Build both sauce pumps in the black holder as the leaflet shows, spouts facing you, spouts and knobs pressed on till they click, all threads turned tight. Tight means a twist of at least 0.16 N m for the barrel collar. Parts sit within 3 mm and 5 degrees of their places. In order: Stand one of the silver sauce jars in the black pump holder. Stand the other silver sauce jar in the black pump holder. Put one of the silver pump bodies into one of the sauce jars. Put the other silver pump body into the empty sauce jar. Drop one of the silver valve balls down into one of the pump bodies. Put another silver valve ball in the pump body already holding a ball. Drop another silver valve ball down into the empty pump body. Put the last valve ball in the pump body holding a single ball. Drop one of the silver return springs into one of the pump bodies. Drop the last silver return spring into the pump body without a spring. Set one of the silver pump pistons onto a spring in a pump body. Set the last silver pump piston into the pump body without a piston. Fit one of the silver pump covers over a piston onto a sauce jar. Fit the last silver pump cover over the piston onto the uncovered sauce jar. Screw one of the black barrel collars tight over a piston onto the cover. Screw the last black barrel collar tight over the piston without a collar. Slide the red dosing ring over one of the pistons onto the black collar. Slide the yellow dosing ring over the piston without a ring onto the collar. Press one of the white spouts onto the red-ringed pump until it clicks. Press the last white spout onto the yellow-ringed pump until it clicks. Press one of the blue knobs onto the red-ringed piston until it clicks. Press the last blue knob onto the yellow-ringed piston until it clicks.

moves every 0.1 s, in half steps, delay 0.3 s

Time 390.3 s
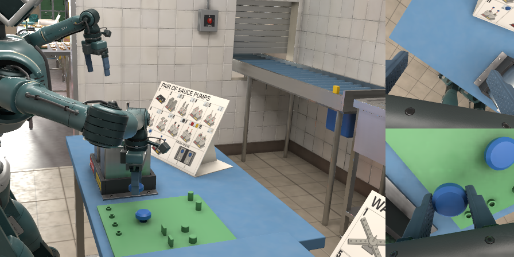C516 R464637564500600500499500400043e456568490 L410578706511599511570500429107e336553712

R467422561
R466426569
R469432575
R471436579
R473440583
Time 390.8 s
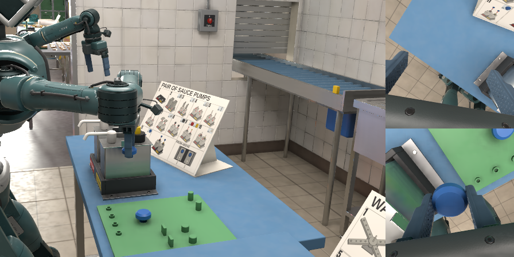C516 R457613577500600500499500400043e461558499 L410579706511599511570500429107e336553712

R478444586
R482448590
R486450592e494464589
R493454595502500500500
R497458597
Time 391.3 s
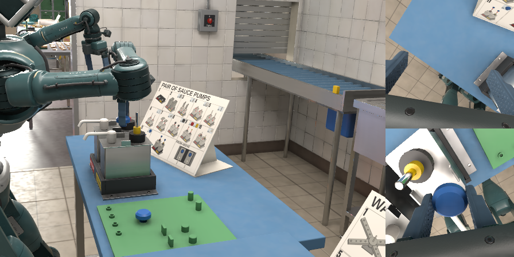C516 R449596599500600499499499400043e466549524 L410578706511599511570500429107e336553712

R503464600
R511470599
R517482595
R518496585
R516512561
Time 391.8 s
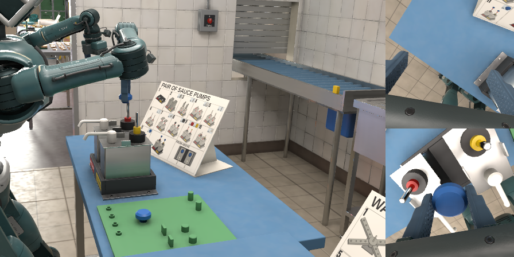C516 R448584626500600499499499400043e461541550 L410578706511599511570500429107e336553712

R511520535
R507516515
hold
R502502500
hold
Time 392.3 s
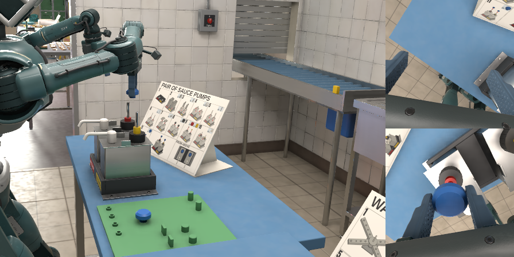C516 R451585643500600500499500400043e453541568 L410579706511599511570500429107e336553712

R500500500
R488504499
R476508498
R478512500
R488514501
R496516500500500502500
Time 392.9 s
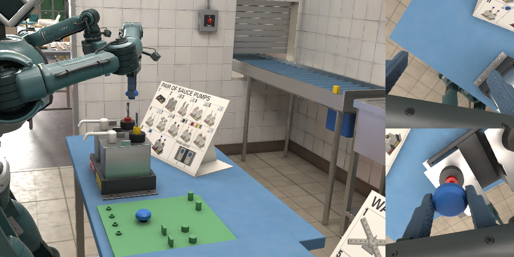C516 R450586643500600500499500400043e453542568 L410579706511599511570500429107e336553712

R500514500
hold
hold
hold
R500508500
